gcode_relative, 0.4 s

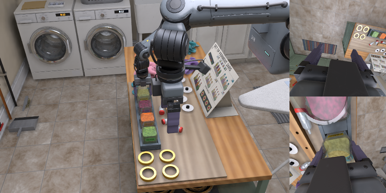R 535 -406 91, 0 0 -100, 100 0 0, 80. L 527 419 606, 0 0 -100, 0 -100 0, 94. Base. Camera 639 1023 1121, -6 -80 -59, -99 10 -3

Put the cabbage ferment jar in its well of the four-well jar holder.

T1 G91 G1 X0.1 Y-0.3 Z-0.9 A0.0 B0.0 C0.0 S91.9
